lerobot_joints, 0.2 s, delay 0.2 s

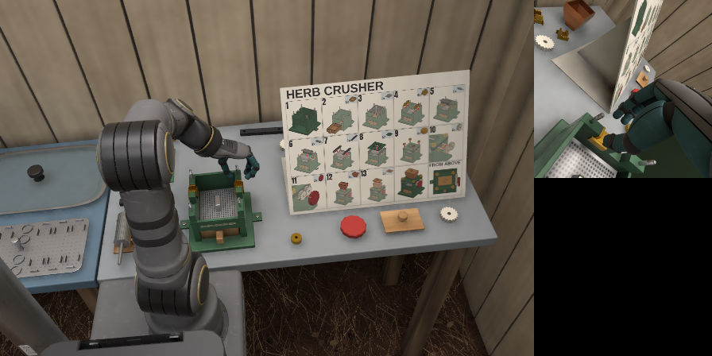R joints 11 1 11 128 -46 59 117, 377 -110 137, 2 -1 -100, 2 -100 2, 24, tips 12 18 105, 17 54 106, 3 56 105. Torso joints 531. Base. Camera -371 -164 956, 66 0 -75, -6 -100 -5
{"j1.pos": 11.4, "j2.pos": 0.8, "j3.pos": 11.1, "j4.pos": 128.4, "j5.pos": -46.1, "j6.pos": 58.7, "j7.pos": 116.5, "grip.pos": 30, "thumb_x.pos": 11.8, "thumb_y.pos": 18.0, "thumb_z.pos": 104.8, "index_x.pos": 17.3, "index_y.pos": 53.8, "index_z.pos": 106.3, "middle_x.pos": 3.0, "middle_y.pos": 55.9, "middle_z.pos": 105.3, "t1.pos": 531.4, "forward.pos": 0.0, "left.pos": 0.0, "turn_left.pos": 0.0}

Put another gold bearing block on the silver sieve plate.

{"j1.pos": 14.5, "j2.pos": 11.6, "j3.pos": 8.2, "j4.pos": 113.2, "j5.pos": -55.2, "j6.pos": 51.7, "j7.pos": 77.0, "grip.pos": 54, "thumb_x.pos": 12.9, "thumb_y.pos": 11.5, "thumb_z.pos": 104.8, "index_x.pos": 17.4, "index_y.pos": 67.8, "index_z.pos": 105.3, "middle_x.pos": 3.0, "middle_y.pos": 67.1, "middle_z.pos": 105.3, "t1.pos": 531.4, "forward.pos": 0.0, "left.pos": -0.1, "turn_left.pos": 0.0}
